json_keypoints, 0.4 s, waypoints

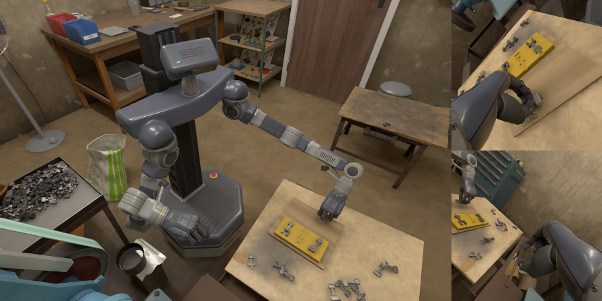R 388 -301 713, 42 21 -88, 79 39 47, 11, tips 15 29 124, 15 65 125, 6 44 74, -10 41 66, -21 39 59. L 611 202 491, 0 5 -100, 3 100 5, 7, tips 16 -36 123, 23 -57 125, 6 -60 125, -9 -41 59, -21 -38 54. Base. Camera 712 -522 1424, -51 53 -67, 73 68 -2
{"right": {"points": [337.4, -326.5, 819.0, 375.4, -306.9, 705.8, 399.8, -294.8, 720.3], "thumb": [14.6, 28.6, 124.0], "index": [15.4, 65.0, 125.4], "middle": [6.1, 43.8, 74.1], "ring": [-9.6, 40.6, 65.6], "little": [-21.0, 39.4, 59.4]}, "left": {"points": [610.6, 196.1, 610.6, 611.3, 215.8, 491.4, 610.5, 188.4, 490.0], "thumb": [15.7, -36.3, 123.4], "index": [23.0, -56.9, 124.8], "middle": [6.5, -60.4, 124.8], "ring": [-9.3, -40.8, 58.7], "little": [-20.6, -38.5, 54.3]}, "base": [0.0, 0.0, 0.000]}

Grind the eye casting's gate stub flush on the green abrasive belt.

{"right": {"points": [337.0, -327.2, 818.5, 375.0, -307.5, 705.3, 399.3, -295.4, 719.8], "thumb": [14.5, 28.5, 123.9], "index": [15.3, 65.3, 125.5], "middle": [5.8, 43.4, 74.5], "ring": [-9.6, 40.6, 65.7], "little": [-20.7, 39.4, 59.3]}, "left": {"points": [578.9, 182.7, 677.4, 575.8, 198.9, 558.1, 579.8, 179.3, 557.0], "thumb": [18.2, -57.8, 114.3], "index": [22.2, -50.2, 122.4], "middle": [5.4, -47.9, 119.0], "ring": [-9.5, -41.0, 58.2], "little": [-20.1, -38.4, 54.5]}}
